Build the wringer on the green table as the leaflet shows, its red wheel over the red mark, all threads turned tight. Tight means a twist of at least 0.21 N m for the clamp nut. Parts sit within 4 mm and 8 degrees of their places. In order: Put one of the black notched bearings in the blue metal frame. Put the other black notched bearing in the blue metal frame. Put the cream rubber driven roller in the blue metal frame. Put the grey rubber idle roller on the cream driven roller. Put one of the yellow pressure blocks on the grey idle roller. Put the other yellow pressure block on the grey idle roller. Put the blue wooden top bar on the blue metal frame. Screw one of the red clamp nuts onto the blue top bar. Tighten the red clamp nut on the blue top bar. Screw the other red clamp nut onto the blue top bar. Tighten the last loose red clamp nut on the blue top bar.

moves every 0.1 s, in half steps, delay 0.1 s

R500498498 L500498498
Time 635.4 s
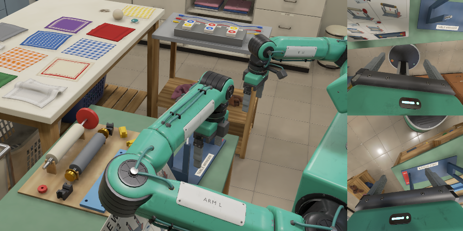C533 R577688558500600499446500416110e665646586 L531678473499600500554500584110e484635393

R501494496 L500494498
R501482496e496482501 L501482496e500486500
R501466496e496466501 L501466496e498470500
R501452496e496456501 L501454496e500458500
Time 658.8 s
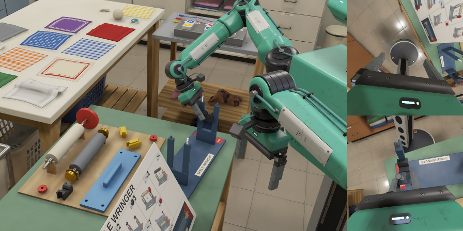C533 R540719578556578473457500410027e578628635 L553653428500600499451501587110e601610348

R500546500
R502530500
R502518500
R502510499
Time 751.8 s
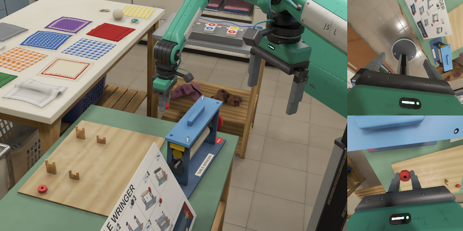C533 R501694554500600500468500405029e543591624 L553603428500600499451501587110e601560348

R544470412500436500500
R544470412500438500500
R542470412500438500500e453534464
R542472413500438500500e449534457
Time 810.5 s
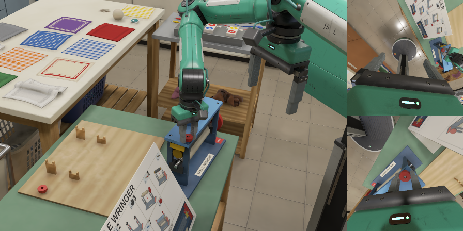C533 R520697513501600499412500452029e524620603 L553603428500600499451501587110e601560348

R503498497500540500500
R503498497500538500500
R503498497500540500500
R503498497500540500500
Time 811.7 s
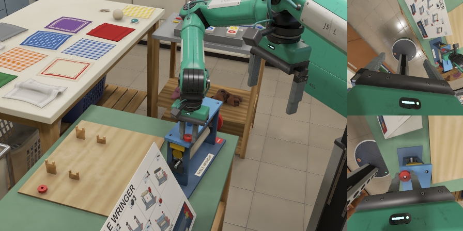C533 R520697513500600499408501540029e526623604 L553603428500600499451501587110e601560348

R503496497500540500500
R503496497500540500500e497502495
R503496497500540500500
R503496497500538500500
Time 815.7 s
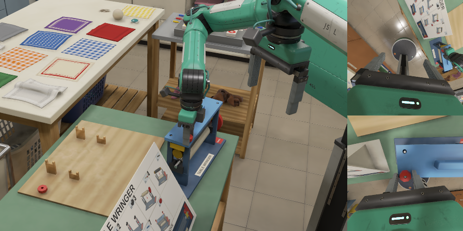C533 R520697512501600500518500598039e530629604 L553603428500600499451501587110e601560348

R502498500500390500500
R502498499500392500500
R502498499500392500500
R502498500500392500500
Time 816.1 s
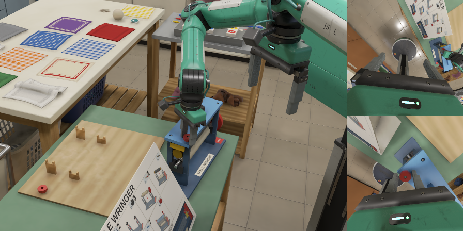C533 R520697512501600500439501579039e527625604 L553603428500600499451501587110e601560348

R502498500500390500500
R504498499500390500500
R502496499500390500500
R502498500500390500500e489484495
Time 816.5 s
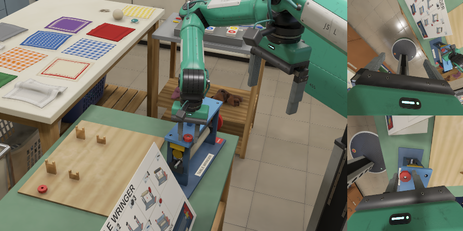C533 R520697513500600500400501508039e526623604 L553603428500600499451501587110e601560348

R502498500500390500500
R502498499500390500500
R504498499500390498500
R504498499500390498500
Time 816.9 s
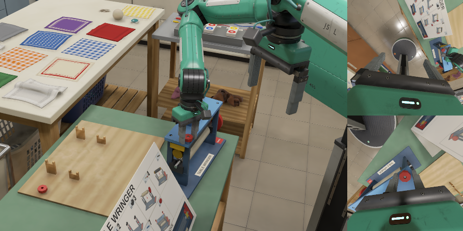C533 R520697513500600500428500431039e524620603 L553603428500600499451501587110e601560348

R502498499500392500500
R502498499500390500500
R502498499500392500500
R502498500500406500500
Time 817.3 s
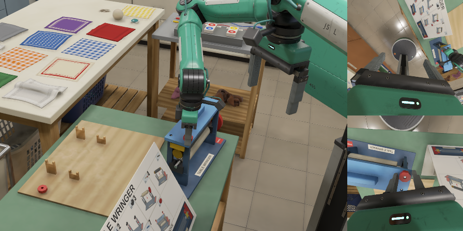C533 R520697512501600500503500400039e523618603 L553603428500600499451501587110e601560348

R502498500500424500500
R502496499500456500500e493492496
hold
R502498499
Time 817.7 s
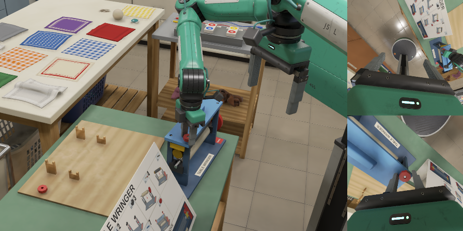C533 R520696512501600500547499412039e522616602 L553603428500600499451501587110e601560348

hold
hold
hold
R502498500500502500461
R502498500500506500500
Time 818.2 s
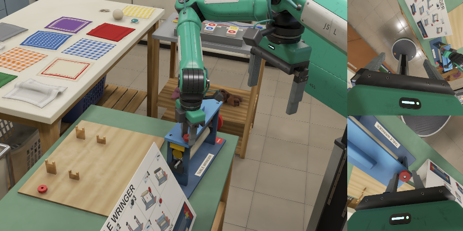C533 R520697512501600500546499411037e521616602 L553603428500600499451501587110e601560348

R504498499500520500500
R504498499500534500500
R504498499500540500500
R504498499500540500500
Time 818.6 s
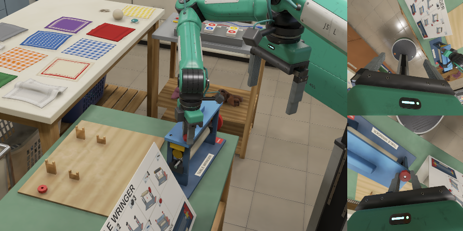C533 R520697513501600500529499404029e522616602 L553603428500600499451501587110e601560348

R504498499500540500500
R504498499500540500500
R504498499500540500500
R504498499500540500500
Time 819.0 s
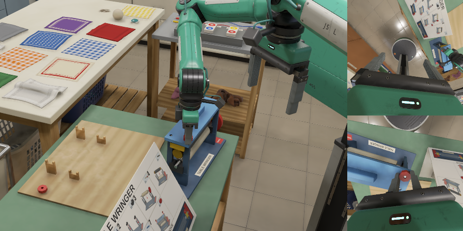C533 R520697513501600499499499400029e522617603 L553603428500600499451501587110e601560348

R504498499500540500500
R504498499500540500500
R504498499500540500500
R504498499502540500500
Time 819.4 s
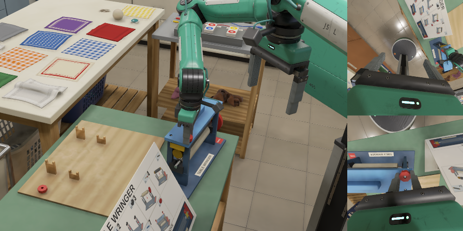C533 R520697513501600499468500405029e523618603 L553603428500600499451501587110e601560348

R504498499502540500500
R504498499500540500500
R504498499500540500500
R504498499502540500500
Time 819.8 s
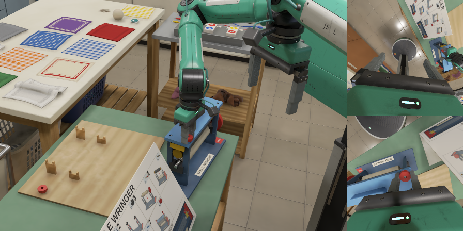C533 R520697513501600499441500419029e524619603 L553603428500600499451501587110e601560348

R504498499502540500500
R504498499500538500500
R504498499500528500500
R502498499500518500500
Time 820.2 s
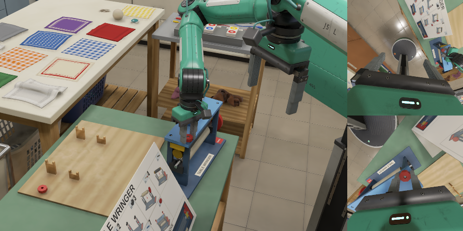C533 R520697513501600499420500440029e524620603 L553603428500600499451501587110e601560348

R502498499500514500500e494498492
R503498497500514500500
R502498499500512500500
R502498499500514500500
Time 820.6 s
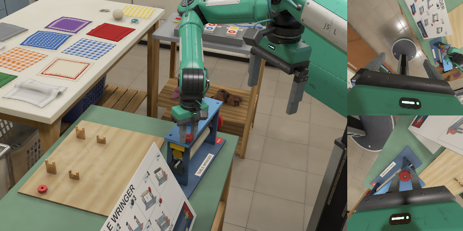C533 R520697513501600499414500449029e524620603 L553603428500600499451501587110e601560348

R502498499500524500500
R502498499502536500500
R502498499502540500500
R503498497500540500500
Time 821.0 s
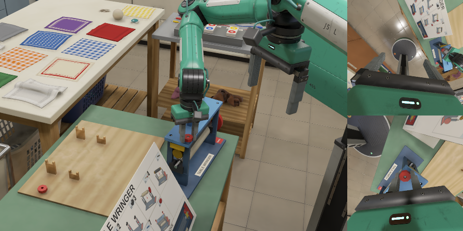C533 R520697513501600500405501468029e524620603 L553603428500600499451501587110e601560348

R503498497500540500500
R503498497500540500500
R502498499500540500500
R502498499500540500500
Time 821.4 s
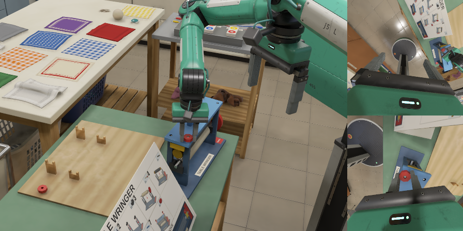C533 R520697513501600500400501499029e525621604 L553603428500600499451501587110e601560348

R502498499500540500500
R502498499500542500500
R503498497500542500500
R503496497500540500500
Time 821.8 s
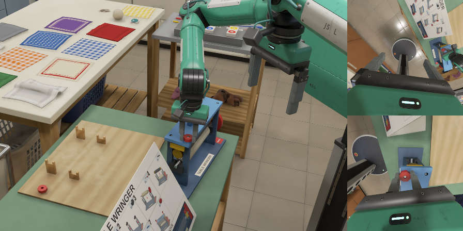C533 R520697513501600500405501530029e526622604 L553603428500600499451501587110e601560348

R502496499500540500500
R502496499500540500500
R502496499500540500500
R502496499500538500500
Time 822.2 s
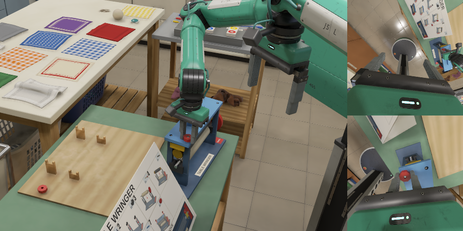C533 R520697513501600500418501557029e526624604 L553603428500600499451501587110e601560348

R502496499500540500500
R502496499500540500500
R502496499500540500500
R502496499500538500500
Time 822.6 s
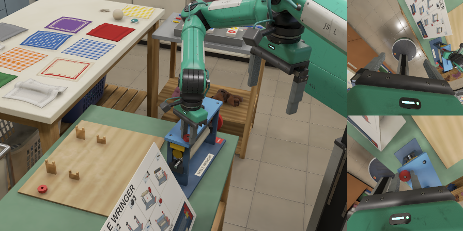C533 R520697513501600500439501579029e527625604 L553603428500600499451501587110e601560348

R502498499500486500500
hold
hold
hold
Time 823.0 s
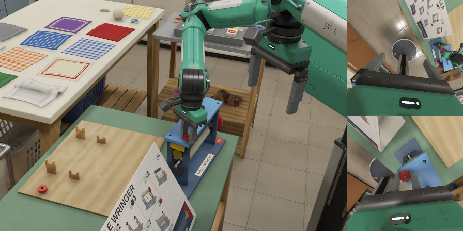C533 R520697513501600500438501578029e527625604 L553603428500600499451501587110e601560348

hold
R502498499500508500500
R502498499500516500500
R502498499500516500500
R502498499500514500500
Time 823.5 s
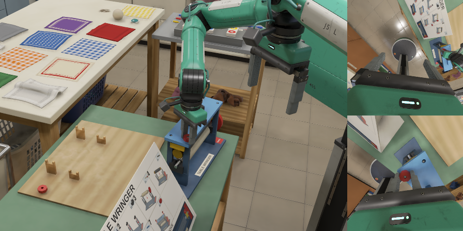C533 R520697513501600500442501581029e527625604 L553603428500600499451501587110e601560348

R502498499500510500500
hold
hold
R502498499500502500513
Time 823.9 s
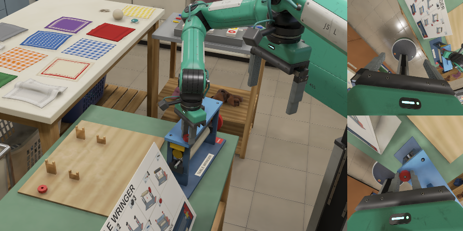C533 R520697513501600500447501585029e527626604 L553603428500600499451501587110e601560348

hold
hold
R504498501
R504498501
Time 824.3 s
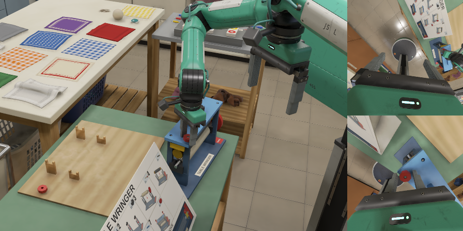C533 R520697513501600500447501585042e527626604 L553603428500600499451501587110e601560348

hold
hold
L504500499
R502496499e496504499 L504506499e500508500
Re496508499 L502512499e500516500
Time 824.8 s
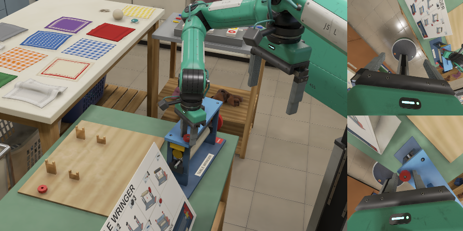C533 R520697513501600500447501585042e528625604 L553603428500600499451501587110e601560348

Re496514501 L502518499e498524500
Re498518501 L504524499e498528500
Re496522501 L504530499e500534500
Re496524501 L504532499e500538500
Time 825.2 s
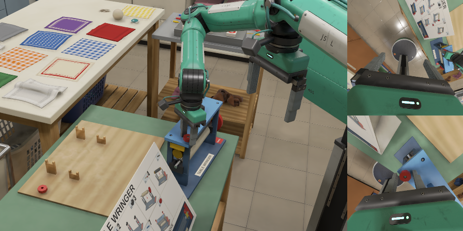C533 R520696513501600500447501585042e527628605 L553609428500600499451501587110e601565348

Re496526501 L504536499e500540500
Re494526501 L502538499e500540500
R504498501e494528501 L502538499e500542500
Re494528501 L504536501e500542500
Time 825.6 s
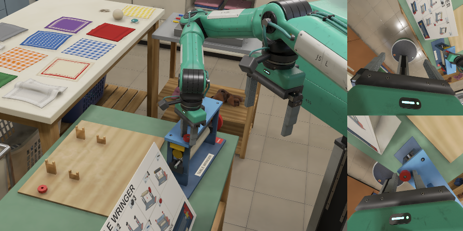C533 R520697513501600500447501585042e526633605 L553617428500600499451501587110e601573348

Re494528499 L504534501e498540500
Re494526499 L504532499e498536500
Re495524497 L502528499e500530500
R502500499e497520497 L502522499e500526500
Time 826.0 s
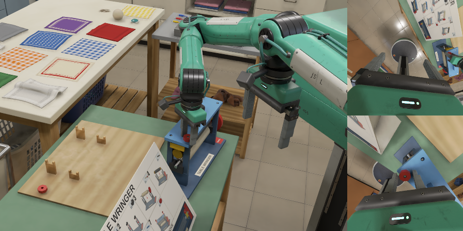C533 R520696513501600500447501585042e525638606 L553625428500600499451501587110e601581348

Re497514497 L504516499e498520500
L504510499
hold
hold
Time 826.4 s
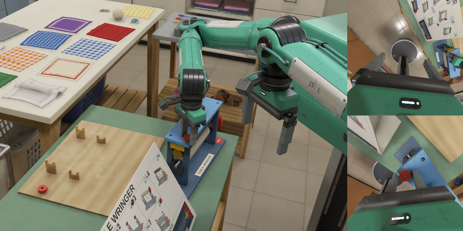C533 R520697513501600500447501585042e525641606 L553628428500600499451501587110e601585348

hold
R502482499
R498464500500500502500
R480456497499504504500
R458458494499508506500
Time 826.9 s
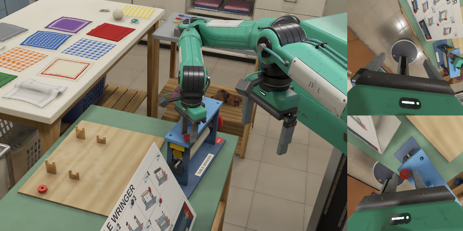C533 R520693513501600500447501585042e525640606 L553628428500600499451501587110e601585348

R426480490500514510500
R398506487499518514506
R380522485496520516500
R374526486496522516500
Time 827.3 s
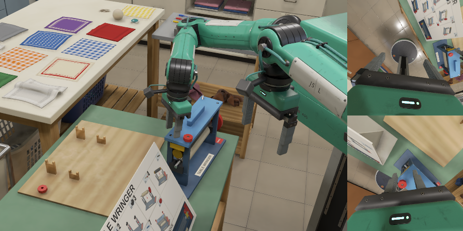C533 R504689511494600499456498590048e522640603 L553628428500600499451501587110e601585348

R372526485498524518500
R372526485498524518500
R374526486498522518500
R371526487497522520500
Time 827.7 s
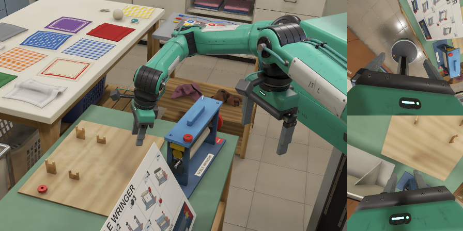C533 R475695508482598499473496596048e518646595 L553628428500600499451501587110e601585348

R371526487497522520500
R371526487498522518500
R372524485498522518500
R372524485497524520500
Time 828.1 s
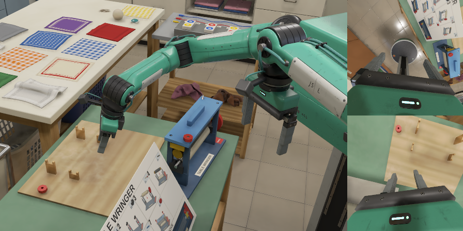C533 R446701505470595501490495599048e512652583 L553628428500600499451501587110e601585348

R372524485497524520500
R374528486497522520500
R380540487498520518500
R394556488498518516500
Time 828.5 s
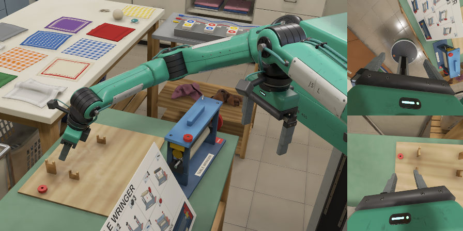C533 R418708502459591506508497600048e506655565 L553628428500600499451501587110e601585348

R422576491499514514500
R450590494500510510500
R478580499
R496558499 L504498501
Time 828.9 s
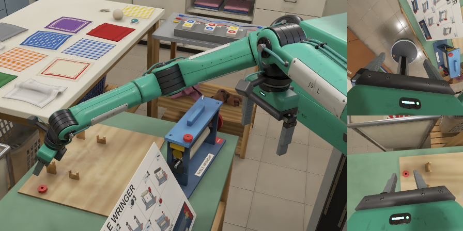C533 R399724500452587510519500598048e503658544 L553628428500600499451501587110e601585348

R502536500
R504518501
R504506499
hold
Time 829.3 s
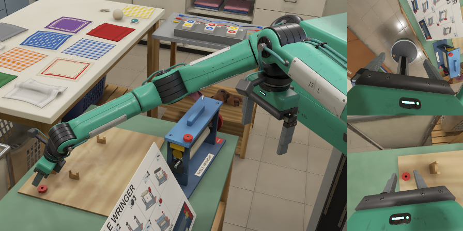C533 R398734500451587510519500598048e504660538 L553628428500600499451501587110e600585348

hold
hold
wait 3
R504512501
R504530499500500502500
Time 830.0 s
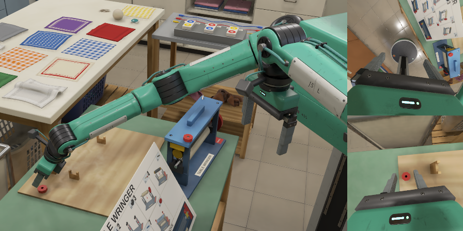C533 R398734500451587510519500598048e504660537 L553628428500600499451501587110e600585348

R505542497
R503544497
R504530499
R506512499e501500469
